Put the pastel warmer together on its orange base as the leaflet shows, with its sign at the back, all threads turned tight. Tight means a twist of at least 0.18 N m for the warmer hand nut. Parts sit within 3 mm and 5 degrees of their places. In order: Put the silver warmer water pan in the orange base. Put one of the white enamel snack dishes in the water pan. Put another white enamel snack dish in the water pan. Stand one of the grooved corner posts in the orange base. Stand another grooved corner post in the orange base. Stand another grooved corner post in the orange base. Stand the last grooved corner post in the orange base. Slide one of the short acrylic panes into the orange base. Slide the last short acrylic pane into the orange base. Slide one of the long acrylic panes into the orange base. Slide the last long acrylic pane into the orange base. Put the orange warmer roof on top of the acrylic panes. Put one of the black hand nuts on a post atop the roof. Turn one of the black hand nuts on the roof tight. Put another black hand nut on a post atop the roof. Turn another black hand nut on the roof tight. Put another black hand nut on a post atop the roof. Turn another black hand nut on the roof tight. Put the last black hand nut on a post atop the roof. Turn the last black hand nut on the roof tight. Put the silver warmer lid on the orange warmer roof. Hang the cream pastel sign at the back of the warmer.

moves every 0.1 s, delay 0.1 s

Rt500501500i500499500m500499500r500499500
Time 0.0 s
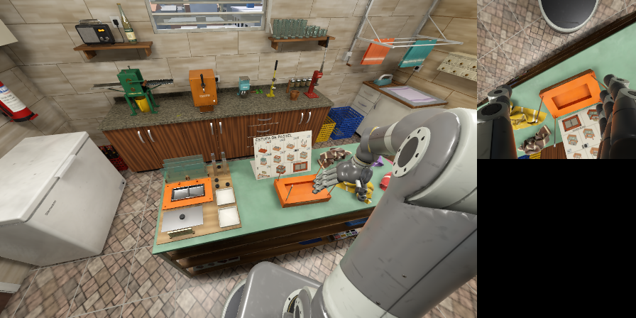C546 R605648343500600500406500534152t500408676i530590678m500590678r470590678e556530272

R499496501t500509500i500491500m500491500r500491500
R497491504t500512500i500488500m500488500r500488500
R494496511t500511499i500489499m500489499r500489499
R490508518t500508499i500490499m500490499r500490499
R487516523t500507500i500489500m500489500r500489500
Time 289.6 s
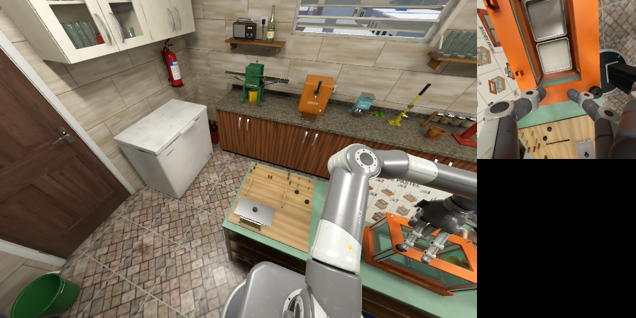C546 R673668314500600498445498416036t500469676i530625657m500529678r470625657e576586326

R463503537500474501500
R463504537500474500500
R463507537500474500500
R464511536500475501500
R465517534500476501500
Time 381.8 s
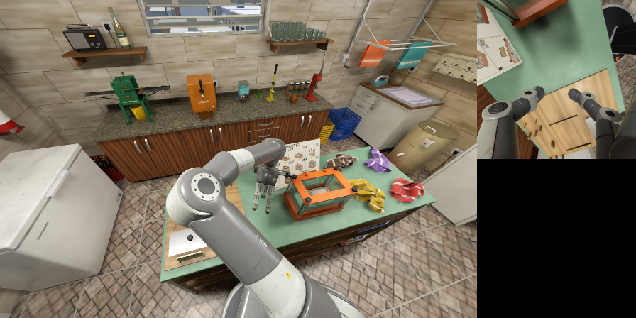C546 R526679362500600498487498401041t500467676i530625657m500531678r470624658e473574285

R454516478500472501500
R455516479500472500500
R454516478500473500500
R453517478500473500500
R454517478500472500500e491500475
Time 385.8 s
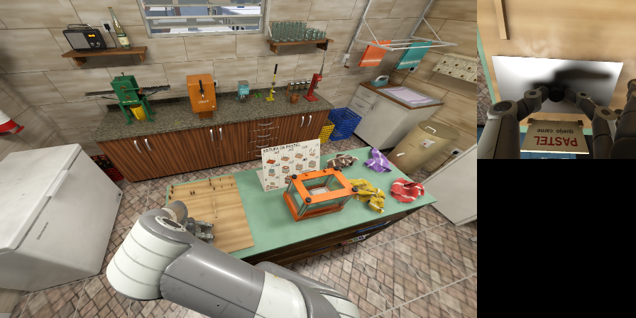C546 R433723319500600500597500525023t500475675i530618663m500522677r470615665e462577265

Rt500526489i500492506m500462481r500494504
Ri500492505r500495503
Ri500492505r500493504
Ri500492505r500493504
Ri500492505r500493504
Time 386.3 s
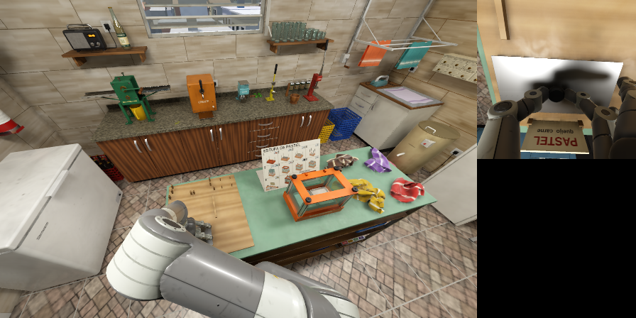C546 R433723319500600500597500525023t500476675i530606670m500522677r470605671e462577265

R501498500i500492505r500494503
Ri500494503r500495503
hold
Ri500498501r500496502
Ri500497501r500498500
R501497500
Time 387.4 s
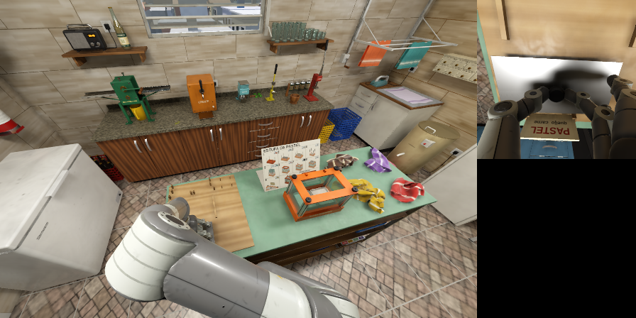C546 R439716321499600500597500525023t500476675i530595676m500522677r470595676e468568266

R547477514
R548476514
R547477514
R547478513
R547478513
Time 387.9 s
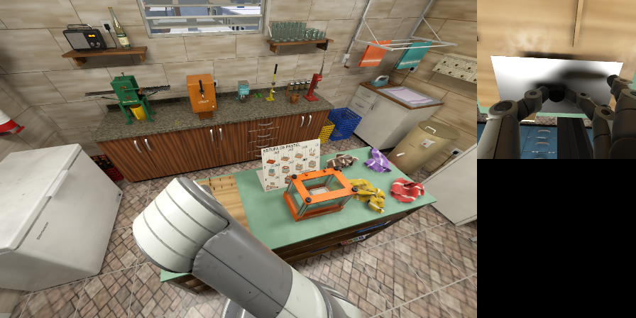C546 R465704329499600500597501525023t500476675i530595676m500522677r470595676e483554273

R547477514
R547477514
R547477514
R547477514500501499500
R547478514
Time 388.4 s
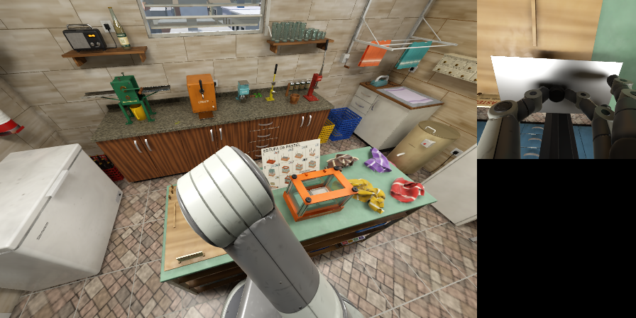C546 R491692336499600500597501525023t500476675i530595676m500522677r470595676e498544276

R546478514e521489503
R546477515e521491503
R547477515e522491503
R547477515e522492503
R547477514e521494503
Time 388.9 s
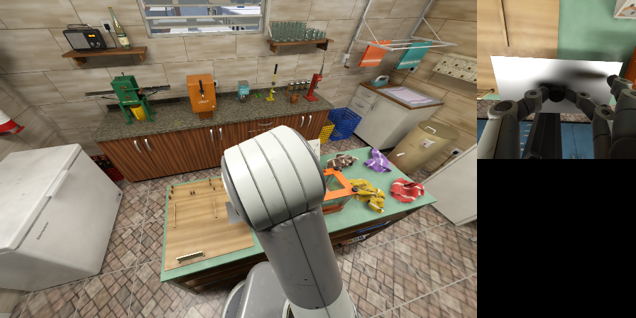C546 R516680345499600500597501524023t500476675i530595676m500522677r470595676e511538277

R546478514
R546478514
R547477515
R548479515500501500500
R548484516
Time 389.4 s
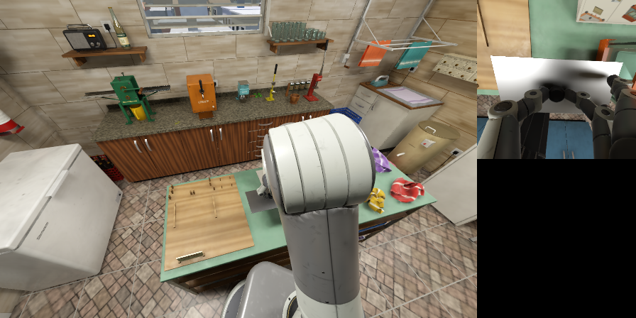C546 R542668353499600500597500524022t500476675i530595676m500522677r470595676e522536280

R548490516
R550495516
R551498515
R551499515
R551499516
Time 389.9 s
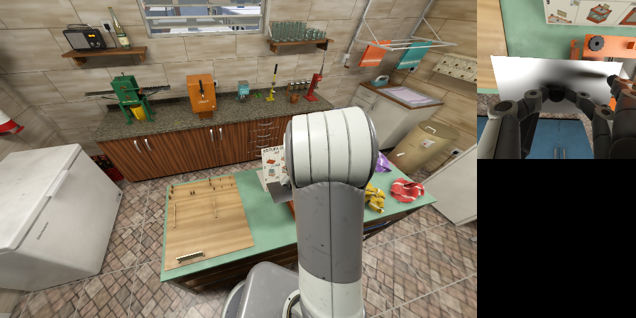C546 R570664362499600500597501524022t500476675i530595676m500522677r470595676e531540292

R551499516
R551499516
R552499515500501499500
R551499515e522519524
R546500514e522519522
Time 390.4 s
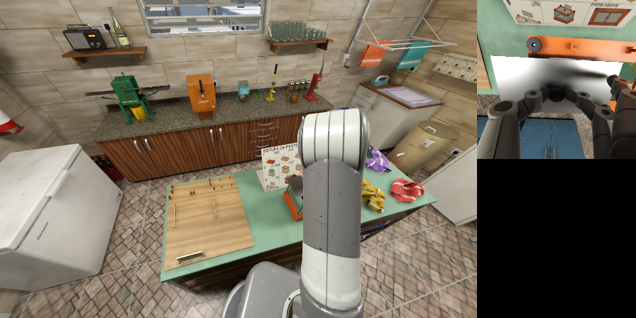C546 R598664371499600499597501523022t500476675i530595676m500522677r470595676e543549306

R539502512
R527506508
R515509504
R505506502501500500500
hold
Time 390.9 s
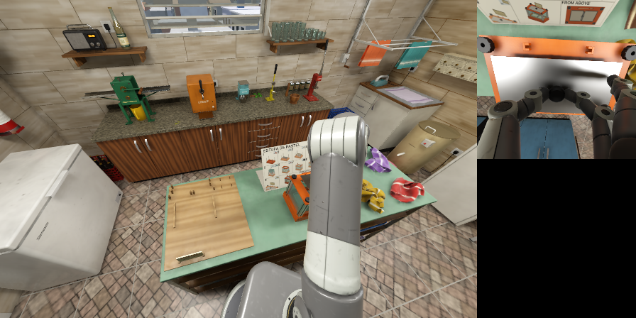C546 R613668376499600499597501523022t500476675i530595676m500522677r470595676e551556313

hold
hold
R500499500
hold
hold
R500500500
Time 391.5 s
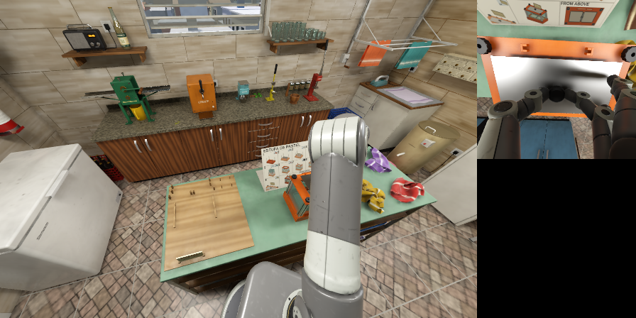C546 R613668376499600500597501523022t500476675i530595676m500522677r470595676e551556313

hold
hold
hold
hold
R499501499
R499503498500500499500
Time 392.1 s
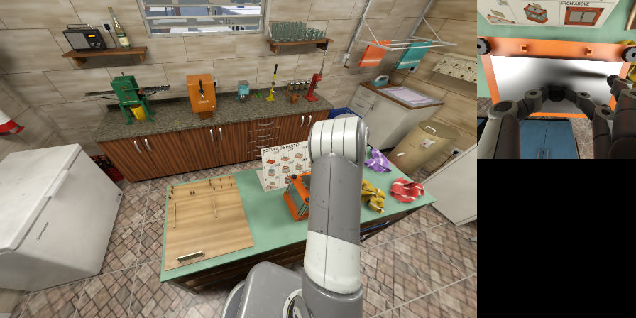C546 R613669376499600500597501523022t500476675i530595676m500522677r470595676e551556313

R498504498
R498504498500500499500
R498504498500500499500
R499504499
R500504500
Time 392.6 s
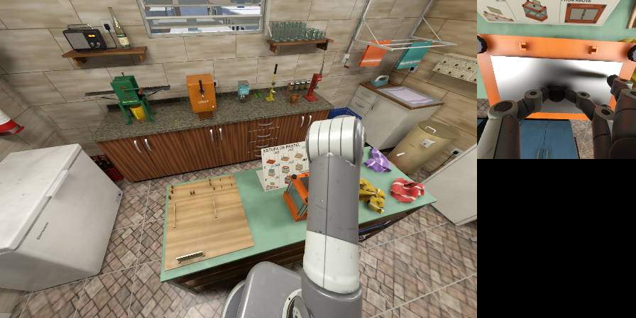C546 R613672375501600500597499523022t500476675i530595676m500522677r470595676e549557314

R500504500
R500504500
R500504499
R500502499
hold
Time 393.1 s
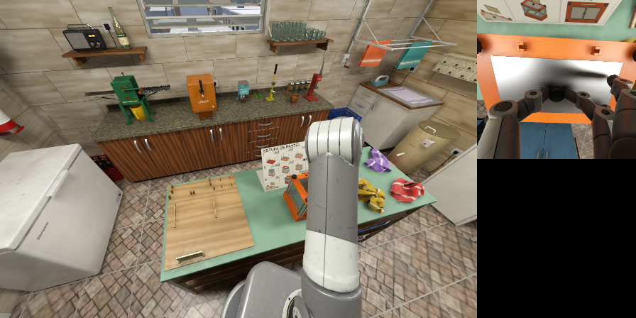C546 R613674375501600500597499523022t500476675i530595676m500522677r470595676e550558314

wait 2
R500500500t500520492m500469487r500499501
Rt500511498i500499501m500483495
Rt500485508i500498501m500504504r500498501
Rt500452507i500496501m500538508r500497501
Rt500444504i500496502m500554504r500496502
Rt500448498i500498501m500550499
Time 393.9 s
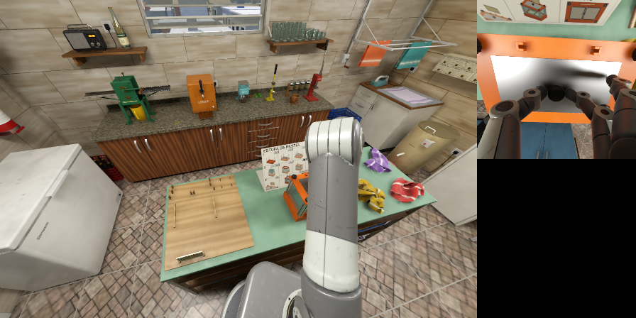C546 R613673375501600500597499523061t500456683i530592677m500540685r470593677e550558315

Rt500467494m500527496
Rt500476492m500523493
Rt500481492m500515496
R500497500t500493495i500495500m500504497r500496500
R500487500t500509499i500487500m500491499r500488500
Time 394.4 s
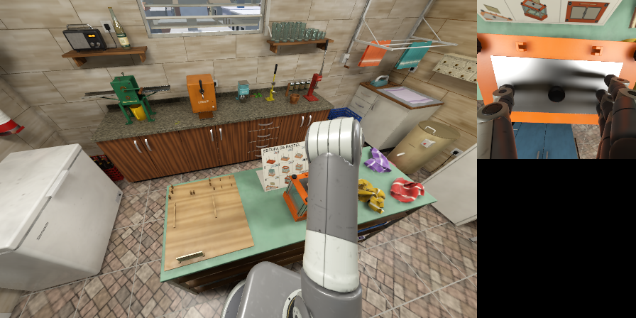C546 R613674375501600500597499523152t500407676i530591678m500589679r470590678e550558314

R498476499t500513501
R492475496500498499500t500514500i500490499m500490499r500490499
R485481493500496499500t500510500i500489499m500490499r500490499
R475491489500494500500t500508500i500489500m500489500r500489500
R467498485500492500500t500506500i500488500m500488500r500488500
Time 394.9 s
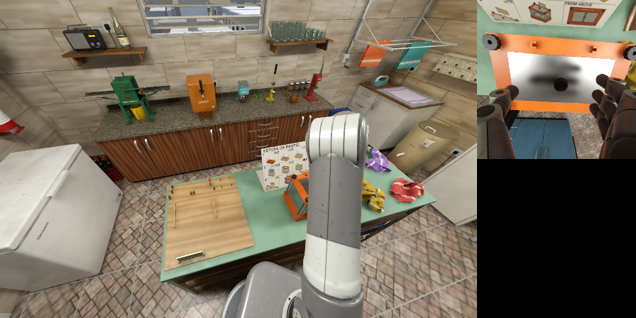C546 R608664373502600500596498527126t500423676i530572678m500572678r470573678e545550307

R463501483500490499500t500506500i500487500m500488500r500488500
R462501483499490499500t500507500i500488500m500488500r500488500
R462501484499490500500t500508500i500488500m500488500r500488500
R463502484500490500500t500509500i500488500m500488500r500488500
R463503483500490500500t500510500i500488500m500488500r500488500e486488479
